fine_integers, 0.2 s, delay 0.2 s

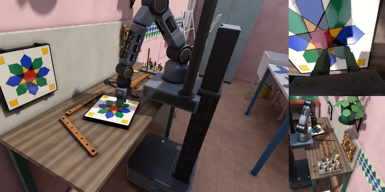R 260 289 55, 4 2 -100, 25 -97 -1, 36. Base. Camera -153 968 561, 33 -80 -50, -90 -43 10
25954,28852,5549,-31041,-3907,-718,3557,0,0,0

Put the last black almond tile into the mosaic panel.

21174,34360,12077,-31017,-4067,-326,3557,3,0,-2
